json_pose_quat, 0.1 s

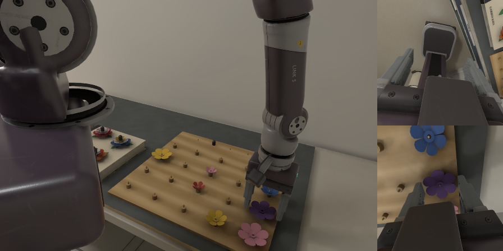R 52 -561 49, 0 1 -100, -78 -63 -1, 63. L 349 29 276, 0 0 -100, 0 -100 0, 94. Base. Camera -285 -218 469, 82 -36 -44, -39 -92 4
{"right": {"position": [0.052, -0.561, 0.049], "rotation": [0.007, -0.903, 0.430, 0.002], "gripper": 0.063}, "left": {"position": [0.349, 0.029, 0.276], "rotation": [0.001, -1.000, 0.000, 0.000], "gripper": 0.094}, "base": [0.000, 0.000, 0.000]}

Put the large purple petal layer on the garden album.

{"right": {"position": [0.052, -0.561, 0.046], "rotation": [0.006, -0.903, 0.430, 0.001]}}
